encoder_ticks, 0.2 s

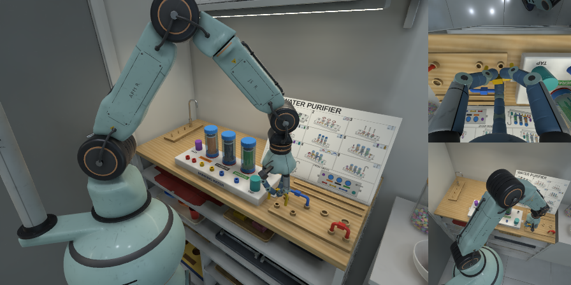R joints 94 30 111 11 39 -114, -46 -469 92, 0 -2 -100, 98 19 0, 10, tips 0 -12 145, 10 3 145, -15 8 146. Torso joints 293. Base. Camera -599 -226 591, 87 -9 -48, -13 -99 -5
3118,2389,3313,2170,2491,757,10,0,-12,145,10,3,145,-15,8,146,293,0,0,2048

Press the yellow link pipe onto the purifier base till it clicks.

3075,2312,3416,2177,2463,790,0,0,-5,142,0,1,140,0,1,139,293,0,0,2048
